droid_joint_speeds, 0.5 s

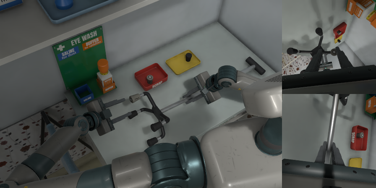R joints 39 28 -59 116 -135 77 -45, 546 -11 58, 27 44 -86, 86 28 42, 18. L joints -3 78 -25 124 105 -20 100, 490 285 159, 49 -72 -49, 84 26 47, 51. Torso joints 796. Base. Camera -206 353 1227, 57 -11 -81, -19 -98 0

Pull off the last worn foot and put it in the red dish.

[0.00, 0.00, 0.00, 0.00, 0.00, 0.00, 0.00, 1.00, -0.09, 0.08, 0.09, 0.05, 0.10, 0.05, -0.03, 0.60, 0.000, 0.000, 0.000, 0.000]
